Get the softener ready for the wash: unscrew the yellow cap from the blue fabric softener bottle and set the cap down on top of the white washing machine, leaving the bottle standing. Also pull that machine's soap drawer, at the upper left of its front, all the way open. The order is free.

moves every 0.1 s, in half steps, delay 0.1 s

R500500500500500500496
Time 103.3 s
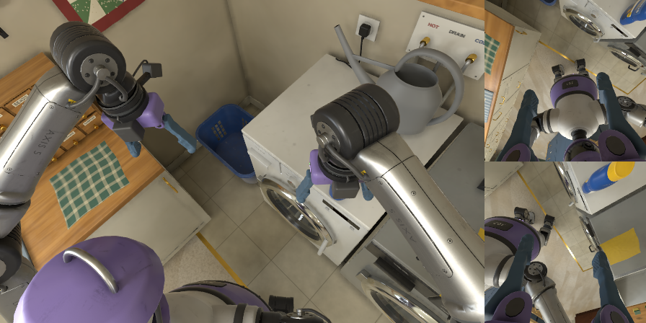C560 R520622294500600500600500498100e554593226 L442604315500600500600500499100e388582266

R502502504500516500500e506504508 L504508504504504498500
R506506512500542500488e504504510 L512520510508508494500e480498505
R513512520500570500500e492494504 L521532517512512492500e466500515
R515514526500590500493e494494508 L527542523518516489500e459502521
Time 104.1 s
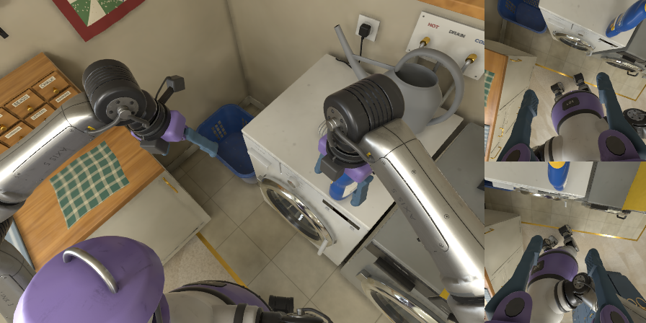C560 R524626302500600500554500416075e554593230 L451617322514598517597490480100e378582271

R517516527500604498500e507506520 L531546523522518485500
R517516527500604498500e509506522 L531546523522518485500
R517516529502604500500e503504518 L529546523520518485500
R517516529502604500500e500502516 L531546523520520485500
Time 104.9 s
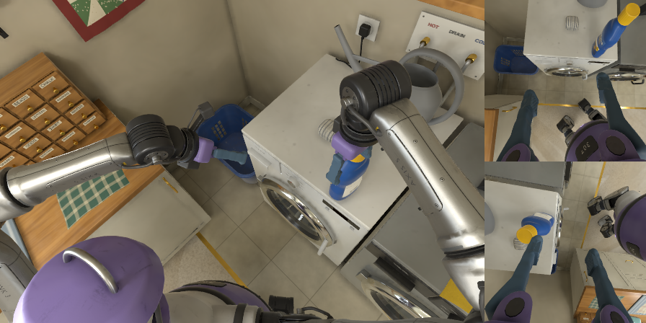C560 R532633314500600499415499447075e555594239 L465638332541583537584482449100e370585277

R517516527502604498500e505506522 L529544523522518485500
R517516527500604500500e505508522 L531544521520520485500
R517516529500604500500e499504522 L533546523520520487500
R517516529500604500500e499504520 L531548525520518487500
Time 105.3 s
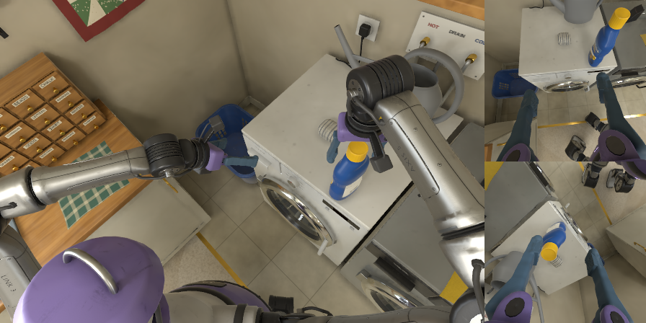C560 R536637320500600499403500524075e556596244 L472648337555572542573482434100e370588281

R517514527502604500500e503506520 L531546521520518485500
R517516527502606498500e503508522 L531544521520518485500
R517516529500606498500e501508524 L531546521520518487500
R517516529500604500500e499506524 L531546521522518487500
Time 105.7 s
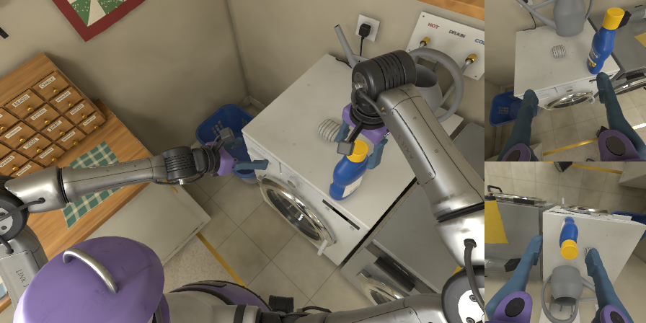C560 R540641328500600500459501591075e556597250 L479660342569558543560487421100e380590283

R517516527502604500500e499506522 L531544521522520485500e595504475
R519516525502604500500e501510522 L531542519520520485500e572524504
R517516529500604500500e501510524 L531544523520518485500e543540533
R515516532500604500500e497506526 L531544523520518485500e522550551
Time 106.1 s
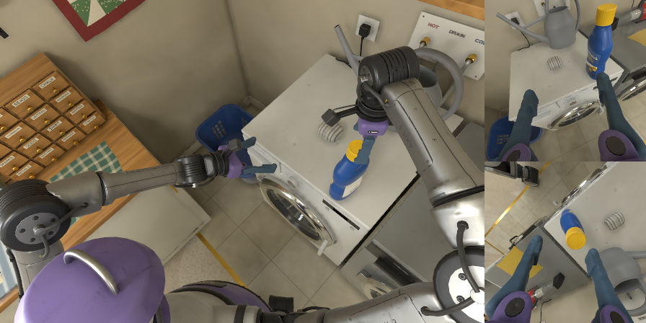C560 R544644334500600500536500593075e555599255 L486670347581544539546494411100e395595284

R513514526500588500500e491498518 L525538517518514487500e506550552
R510510516500562500500e488494512 L516526511514510492500e499540540
R506502508500536498500e492494506 L508514506508506496500e499524522
R502500502
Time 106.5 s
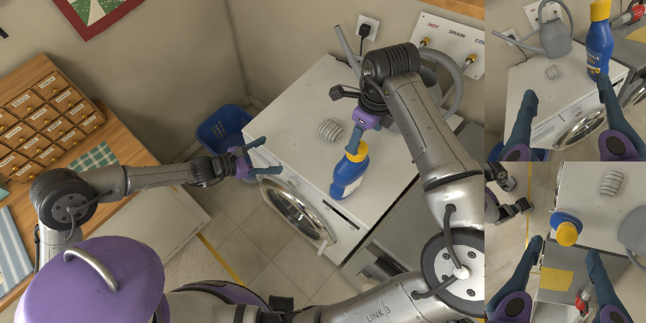C560 R546647338500600499575501566075e554599258 L490676349587535536538500408100e395602292

L502500500
hold
L500500500
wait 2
R498518500502494502500
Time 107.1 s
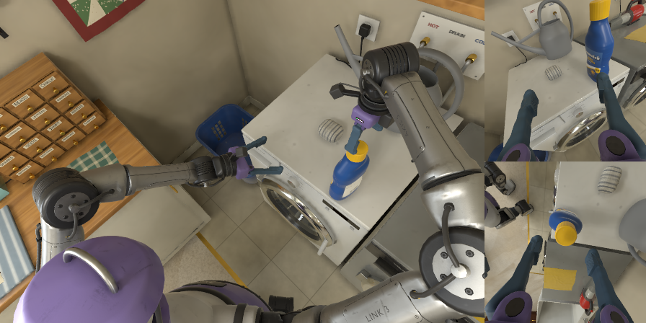C560 R546647338500600500577500564075e553598259 L490676350587534536538500407100e396603293

R496546502502484502500
R496562502500482500500
R496560502500484500500
R496552502500490500500
